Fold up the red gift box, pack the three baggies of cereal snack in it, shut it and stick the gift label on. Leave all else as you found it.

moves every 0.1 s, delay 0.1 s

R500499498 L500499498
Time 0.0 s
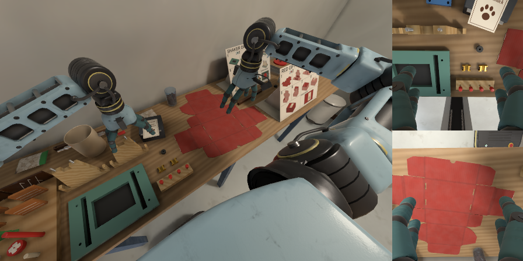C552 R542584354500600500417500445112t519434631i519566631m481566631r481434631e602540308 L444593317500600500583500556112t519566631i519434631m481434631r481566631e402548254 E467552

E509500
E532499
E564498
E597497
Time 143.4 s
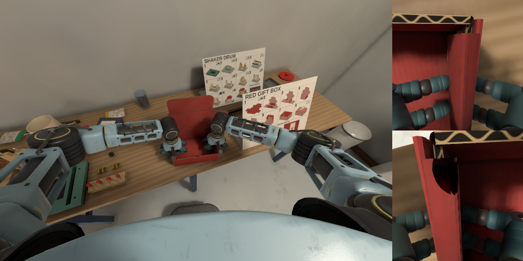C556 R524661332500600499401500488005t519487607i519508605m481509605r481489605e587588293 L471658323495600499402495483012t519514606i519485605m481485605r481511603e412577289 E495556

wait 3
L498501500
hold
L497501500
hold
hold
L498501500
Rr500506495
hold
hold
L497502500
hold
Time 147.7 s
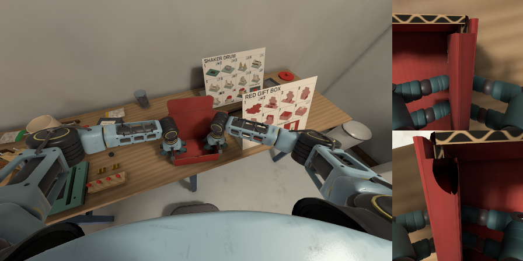C556 R524661332500600499401500488005t519487607i519508605m481509605r481489605e587588293 L471658323496600499401496484012t519514606i519485605m481485605r481511603e411577289 E495556

hold
hold
hold
hold
hold
hold
hold
hold
hold
hold
hold
L497500500
hold
hold
hold
hold
Ri500496498
hold
hold
hold
hold
hold
hold
Rr500506496
hold
hold
hold
hold
hold
hold
Rm500492493r500506495
hold
hold
hold
hold
hold
hold
hold
hold
Ri500496497r500506496
hold
hold
hold
hold
hold
hold
Rm500493494r500507496
hold
hold
hold
hold
hold
Ri500496498m500492494
Rt500502499
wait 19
Rt500503499
hold
hold
hold
hold
hold
hold
hold
hold
hold
Rt500502498
hold
hold
hold
Ri500495497
Rr500506496
hold
Rt500503499
Ri500496497
hold
hold
hold
hold
hold
hold
L498501499
L499502499500501498500i500505497m500505497r500498499
Lt500495495i500510493m500510493r500493496
Li500511492r500493495
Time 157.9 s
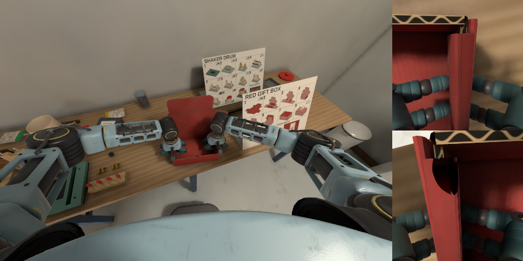C556 R524661332500600499401500488005t519487607i519508605m481509605r481489605e587588293 L471659323496600500401496484012t519514606i519485605m481486604r481511603e411577288 E495556

Lt500490494i500515491m500514492r500488494
hold
Lt500494495i500512492
Lt500496497i500510493m500510493r500491496
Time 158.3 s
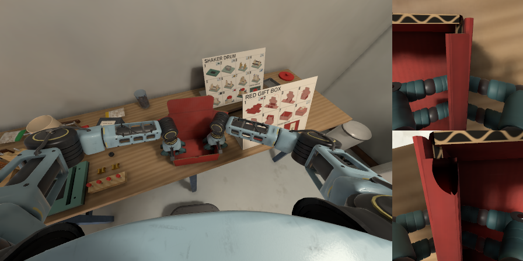C556 R524661332500600499401500488005t519487607i519508605m481509605r481489605e587588293 L471659323497600500401497484003t519509605i519489605m481489604r481508602e411577288 E495556

Lt500497497i500509493m500509493r500492496
Lt500498498i500508494m500508494r500493497
Lm500507495r500494498
Lt500498499i500507495
L499501500499500500500
Rm500492495 L499504500t500498499
L499507500499500501500r500495498
Ri500496498r500507496 L499509500t500499499m500506495
L499511500i500506496r500495499
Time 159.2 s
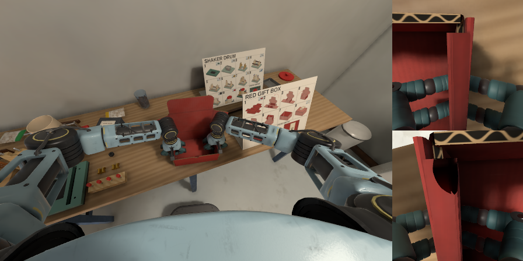C556 R524661332500600499401500488005t519487607i519508605m481509605r481489605e587588293 L471659323497600499401497484004t519509606i519489605m481489605r481509603e411577288 E495556

L499512500i500506496m500506496
L499512499t500497497i500507496m500507496r500493498
L499513499t500496496i500508495m500508496r500492497
L499513499499501500500t500495496r500491497
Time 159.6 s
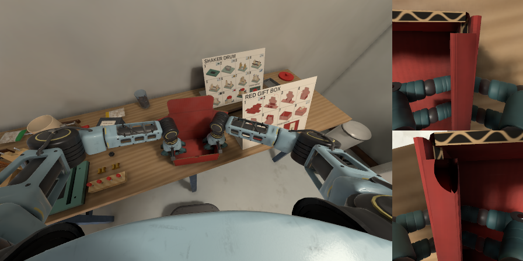C556 R524661333500600499401500488005t519487607i519508605m481509605r481489605e587588294 L471660324497600500401497483004t519510605i519490603m481490603r481509602e411577289 E495556

Li500508496m500509496
Rm500492494r500507495 L499513499r500491497
R501510499i500496497
Lm500508496
Rm500493494
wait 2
L498514499t500497497i500506498m500506498r500493498
L498514499499501501500t500498498i500504499m500504499r500495500
L497514499t500499499i500503500m500503500r500496501
Li500503501m500503501r500496501
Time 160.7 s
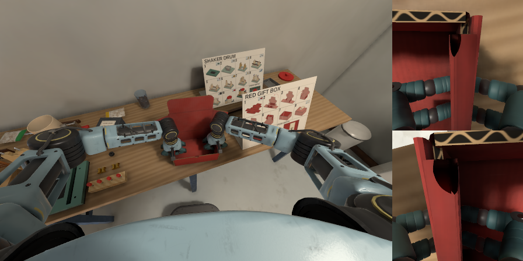C556 R524661333500600499401500488005t519487607i519508605m481509605r481489605e587588294 L471660324497600500401497484003t519510605i519490602m481490602r481509602e411578289 E495556

L497514499i500502501m500502501
Rt500503498 L497515499t500499499r500496501
Li500502501m500502501
Lr500496500
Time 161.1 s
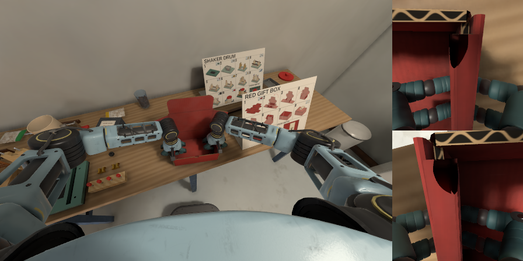C556 R524661333500600499401500488005t519487607i519508605m481509605r481489605e586588294 L471660324496600500401496484004t519510605i519490602m481490602r481510603e411578289 E495556

hold
hold
Lt500499500
hold
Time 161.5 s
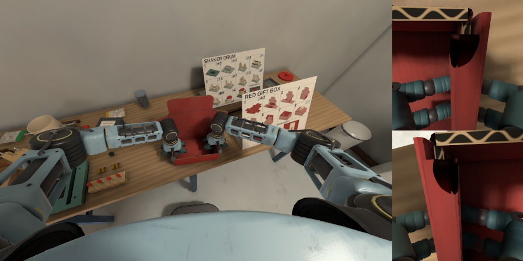C556 R524661333500600499401500488005t519487607i519508605m481509605r481489605e586588294 L471661324496600500401496484005t519511605i519489603m481490603r481510604e412578289 E495556

hold
L498514499
R501507499t500491501i500511501m500506498r500495500 L498511499i500501500m500501500r500498500
R501504499t500486503i500517504m500511501r500490503 L498506499t500500499i500500499m500500499r500500499
R500497500t500485504i500519505m500514503r500487505 L498499499t500502500i500498500m500498500r500502500
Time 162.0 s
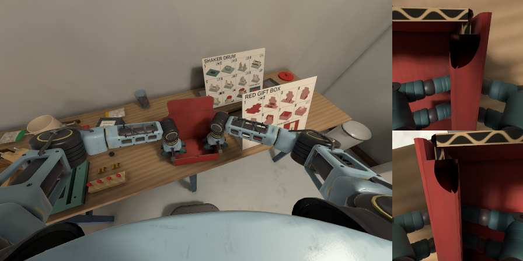C556 R524661333500600499401500488013t519483607i519512605m481512604r481487605e587588294 L471661324496600500401496484005t519511606i519489603m481489603r481510604e412578289 E495556

R500487500t500493502i500511504m500512505r500489505 L498490499t500504500i500496500m500496500r500504500
R500474499m500508504r500493503 L498477499t500512502i500490504m500490504r500511503
R500460498m500504503 L499463498t500512503i500485507m500485507r500513505
R502449496500499500500i500501501m500502502r500498501 L500451496500500499500t500509503i500489506m500489506r500511505
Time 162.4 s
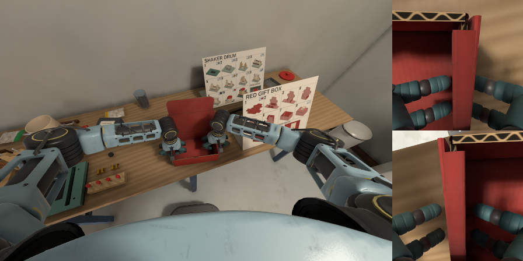C556 R524656331500600499401500488035t519474610i519525610m481525609r481475610e588587292 L471657322496600499401496484020t519519607i519483605m481483605r481517605e411576287 E495556

R503441495500497500500 L500443494500500498500t500505503i500494504r500506504
R510438493 L494440493500500497500m500498502e480473497
R519438489500498499500 L485440489r500502501
R532444483 L472446484499501498500r500501501
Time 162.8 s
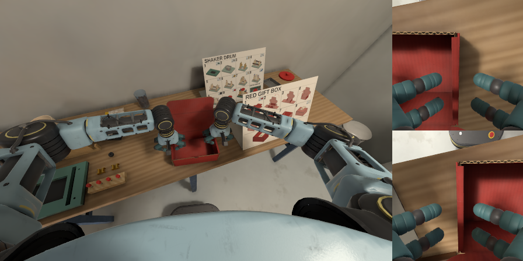C556 R526638330500600499401500486036t519474610i519526610m481526610r481474611e592581294 L470639321498600500401498484036t519526610i519474610m481474610r481525610e405570287 E495556

R543452477500501499500 L460455478499502499500
R550458473500502500500 L452463474
R554462471499503500500 L446468473499503500500
R555464472499503499500 L444470472
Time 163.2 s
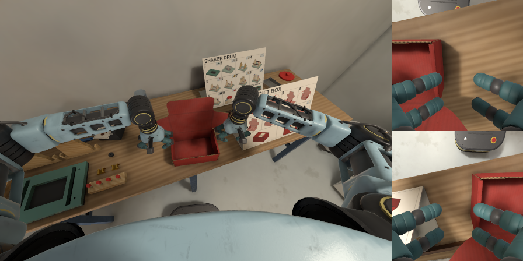C556 R539622323500600500401500487036t519474610i519526610m481526611r481474611e604574288 L458625315500600500401500486036t519526611i519474610m481474611r481526611e393562279 E495556

R554466472499503499500 L443471472499503500500
R549469475 L444472473
R540475479499502499500 L445472473499503501500
R528482485 L451475476
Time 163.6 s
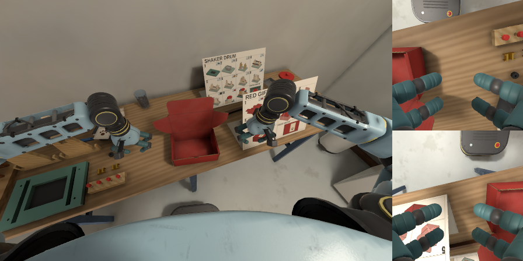C556 R556612316500600500401500489036t519474610i519526610m481526611r481474611e618563275 L440615307500600500401500489036t519526611i519474610m481474611r481526611e380557263 E495556

R516490491 L460480480499502501500
L472486486
hold
hold
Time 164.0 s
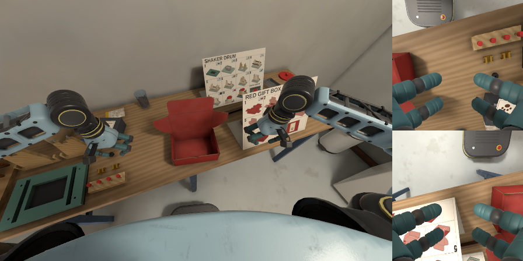C556 R561608313501600499400501490036t519474610i519526610m481526611r481474611e622558268 L428609301500600499400500491036t519526611i519474610m481474611r481526611e374553248 E495556

hold
hold
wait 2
L499500499
L499500498
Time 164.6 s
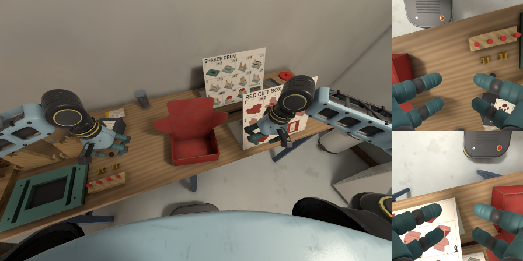C556 R561608313501600499400501490036t519474610i519526610m481526611r481474611e622558268 L427609300499600499400499491036t519526611i519474610m481474611r481526611e374552246 E495556

hold
L499500498
hold
hold
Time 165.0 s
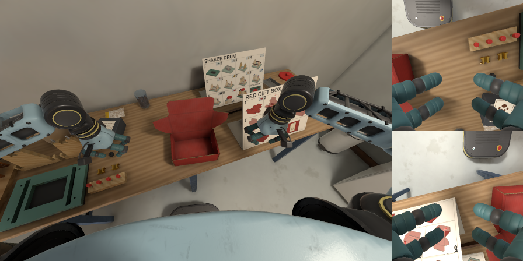C556 R561608313501600499400501490036t519474610i519526610m481526611r481474611e622558268 L426609300499600499400499491036t519526611i519474610m481474611r481526611e374552246 E495556

hold
Lt500502502i500498502m500498502r500501502
Lt500509511i500491511m500491511r500509511
Lt500522518i500477519m500477519r500523519
Lt500530517i500469518m500469518r500531518
Lt500528509i500474511m500474511r500526511
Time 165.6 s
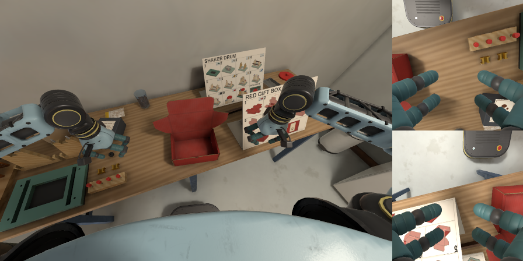C556 R561608313501600499400501490036t519474610i519526610m481526611r481474611e622558268 L426609300499600499400499491056t518537622i519465621m481464621r481535621e374552246 E495556

Li500480503m500480503r500520503
Lt500508500
Lm500495499
hold
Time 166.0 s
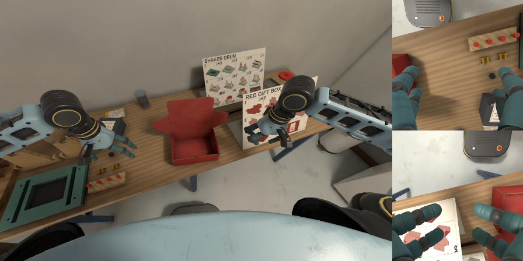C556 R561608313501600499400501490036t519474610i519526610m481526611r481474611e622558268 L426609300499600499400499491112t518565631i519436631m481435632r481564632e374552246 E495556

Rt500498502i500502502m500502502r500498502
Rt500490511i500509511m500509511r500490511
Rt500478519i500523519m500523519r500476519
Rt500470518i500531518m500531518r500469518
Rt500472509i500526511m500526511r500474511
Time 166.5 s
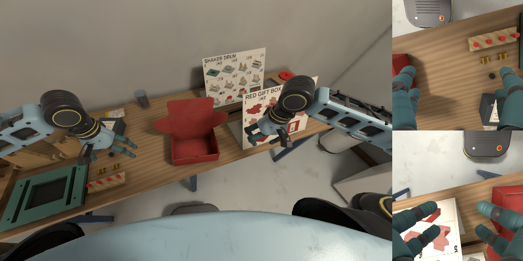C556 R561608313501600499400501490056t519463622i519536621m481536621r481464621e622558268 L426609300499600499400499491112t518566631i519434631m481434631r481566631e374552246 E495556

Ri500520503m500520503r500481503
Rt500492500
hold
Rt500499500
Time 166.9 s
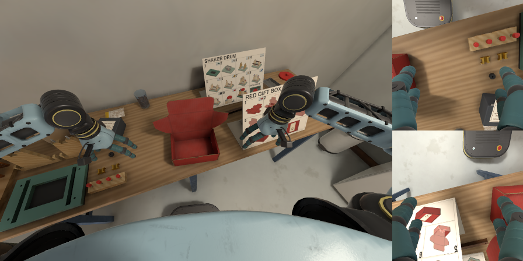C556 R561608313501600499400501490112t519435631i519565631m481565631r481436632e622558268 L426609300499600499400499491112t518566631i519434631m481434631r481566631e374552246 E495556

B500502497
B501511487
B502523472
B503535457
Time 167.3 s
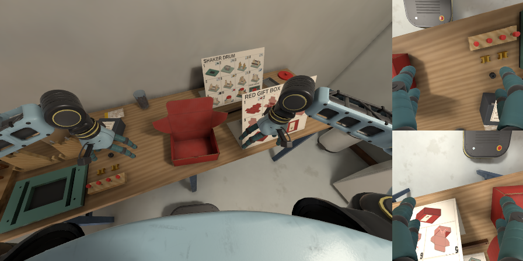C556 R561609313501600499400500490112t519434631i519567631m481567631r481434631e621558268 L426609300499600499400499491112t518566631i519434631m481434631r481566631e373552246 E495556

B505545445
L496501498 B506553437
B507557432
B507558430
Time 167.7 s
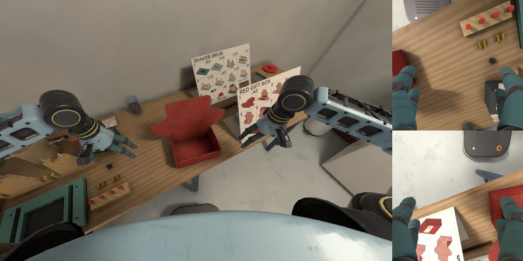C556 R561608313501600499400501490112t519434631i519567631m481567631r481434631e621558269 L426609300499600499400499491112t518566631i519434631m481434631r481566631e373552246 E495556

B507556432
B507550438
B506542448
B503533460
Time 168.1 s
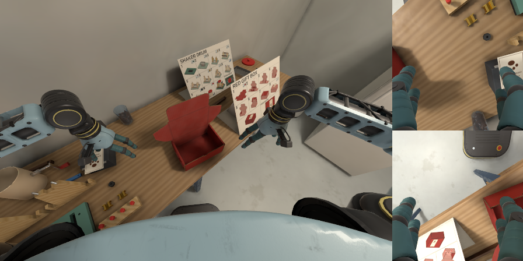C556 R561608313501600499400501490112t519434631i519567631m481567631r481434631e623558269 L427609300500600499400500491112t518566631i519434631m481434631r481566631e375552246 E495556

B501521474
B501508489
hold
hold
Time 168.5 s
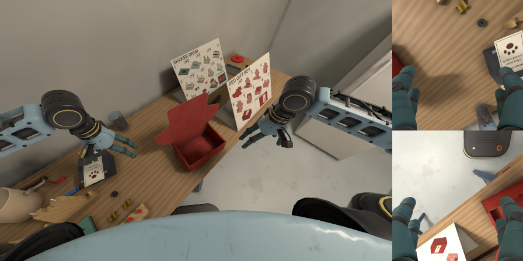C556 R562608313501600499400501490112t519434631i519567631m481567631r481434631e624558268 L427609300500600499400500491112t518566631i519434631m481434631r481566631e376552246 E495556

hold
hold
hold
L490500502500503500500t500495500i500505500m500505500r500495500
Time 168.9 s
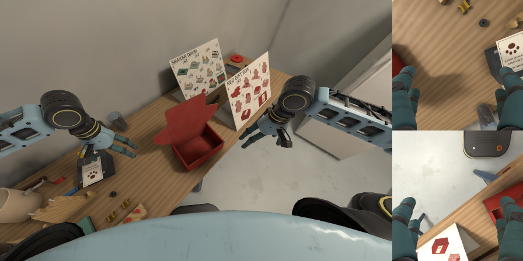C556 R561608313501600499400501490112t519434631i519567631m481567631r481434631e622558268 L426609300499600499400499491112t518566631i519434631m481434631r481566631e373552245 E495556

L483499506500506500500
L470499512500511500500t500496500i500505500m500505500
L457499517500515500500t500496500i500504500m500505500r500496500
L447500521501518500500t500496500i500504500r500496500
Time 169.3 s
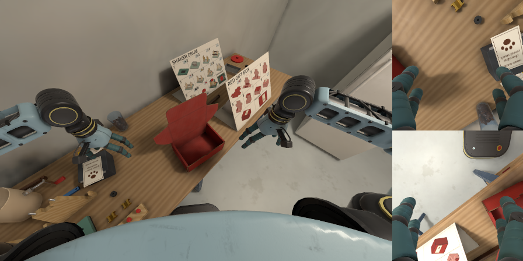C556 R561608313501600499400501490112t519434631i519567631m481567631r481434631e622558268 L422609302500600499400500496106t518561631i519438631m481439631r481562632e373552244 E495556

L441500523501520500500i500503500
L438500523501520500500t500498501i500505501m500505501r500496501
L438499524501521500500t500500499i500501500m500501500r500499500
L438499524501521500500t500497500i500504501m500504501r500496501
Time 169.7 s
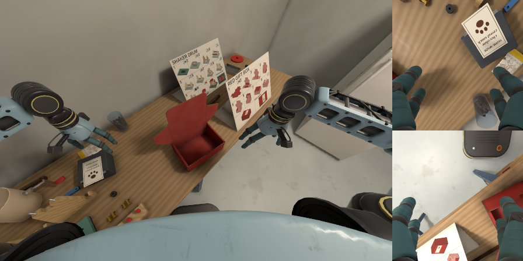C556 R561608313501600499400501490112t519434631i519567631m481567631r481434631e622558268 L405609309500600499401500517098t518557632i519443632m481443631r481558632e373551240 E495556

L438499524501521501500t500494501i500509502m500509502r500491502
L437499524501521501500t500501500i500499499m500498499r500501499
L438499524501521501500
L440499524501521501500
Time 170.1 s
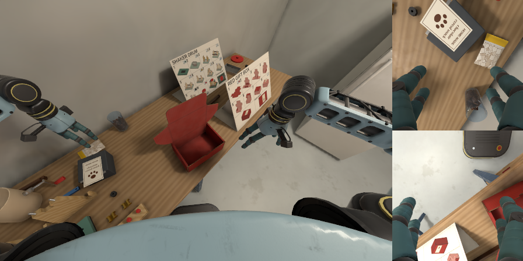C556 R561608313501600499400501490112t519434631i519567631m481567631r481434631e622558268 L385609317501600499408501539089t518554632i519448633m481449633r481552633e373552242 E495556

L443499523501520501500
L453499519501517501500m500499500
L464499514501513501500e505500519
L478499508e503497513
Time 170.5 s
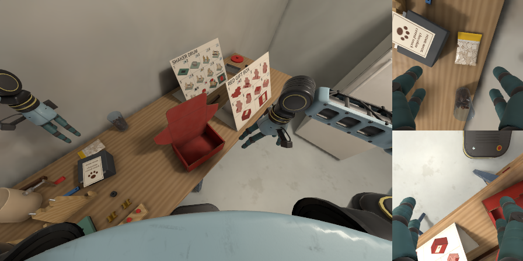C556 R561608313501600499400501490112t519434631i519567631m481567631r481434631e622558268 L366609325501600499419501558097t518557631i519443631m481443631r481557631e375553249 E495556

hold
hold
hold
hold
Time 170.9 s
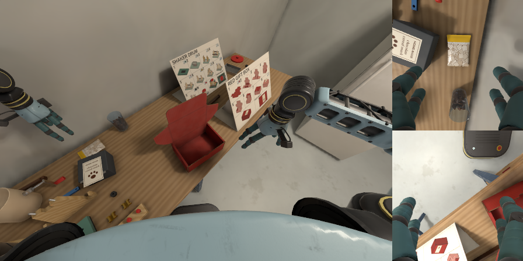C556 R561608313501600499400501490112t519434631i519567631m481567631r481434631e622558268 L361609327501600500423501564098t518557631i519443631m481443631r481557631e376552252 E495556

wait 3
L501499499
L502499499
hold
hold
L501499499
hold
hold
L500508500500501500500t500498500i500504501m500503501r500497501
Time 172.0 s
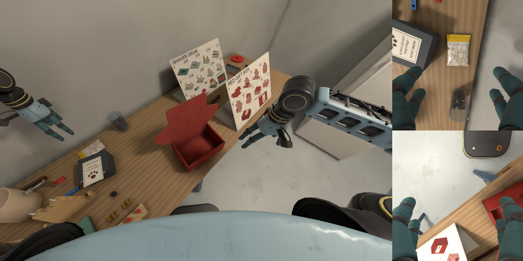C556 R561608313501600499400501490112t519434631i519567631m481567631r481434631e622558268 L361609327500600500423500563098t518557631i519443631m481443631r481557631e376552252 E495556

L500519500t500494501i500510502m500509502r500491502
L500535500500502500500t500499500i500503500m500502500r500498500
L499547501500502500500t500496501i500507501m500507501r500493501
L499558500t500502499i500496499m500497499r500503499
